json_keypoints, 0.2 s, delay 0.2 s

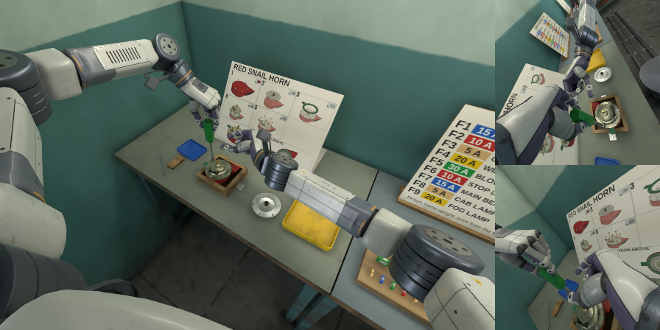R 583 302 165, -6 95 -31, 100 6 0, 23, tips 15 21 125, 15 73 126, 6 44 74, -10 41 66, -21 39 60. L 582 366 206, 0 1 -100, -17 99 1, 10, tips 15 -29 124, 16 -65 125, 6 -45 63, -10 -43 56, -22 -42 51. Base. Head 24 48. Camera 122 32 646, 61 27 -74, 41 -91 0
{"right": {"points": [589.7, 187.8, 201.8, 561.7, 300.5, 164.7, 604.4, 302.9, 164.5], "thumb": [15.2, 20.6, 124.6], "index": [15.4, 73.1, 125.6], "middle": [6.4, 43.5, 74.1], "ring": [-10.1, 40.5, 65.5], "little": [-21.5, 38.8, 59.5]}, "left": {"points": [582.4, 365.3, 326.1, 579.3, 381.2, 206.3, 584.5, 351.3, 206.0], "thumb": [15.0, -29.4, 124.2], "index": [15.9, -64.7, 125.2], "middle": [6.5, -44.7, 62.9], "ring": [-9.8, -43.3, 55.5], "little": [-22.2, -41.9, 50.7]}, "base": [0.0, 0.0, 0.000], "head": [0.420, 0.838]}

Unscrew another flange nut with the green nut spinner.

{"right": {"points": [589.5, 187.6, 201.7, 561.3, 300.3, 164.6, 604.4, 302.8, 164.5], "thumb": [15.4, 20.0, 124.7], "index": [15.3, 73.0, 125.5], "middle": [6.1, 43.6, 73.4], "ring": [-10.2, 40.6, 65.7], "little": [-21.2, 38.8, 59.5]}, "left": {"points": [582.1, 366.1, 326.1, 573.4, 372.8, 206.2, 589.2, 360.6, 206.1], "thumb": [17.1, -47.3, 118.9], "index": [17.9, -47.1, 119.6], "middle": [6.5, -44.8, 62.8], "ring": [-9.9, -43.5, 55.4], "little": [-21.8, -41.9, 50.7]}, "head": [0.418, 0.837]}
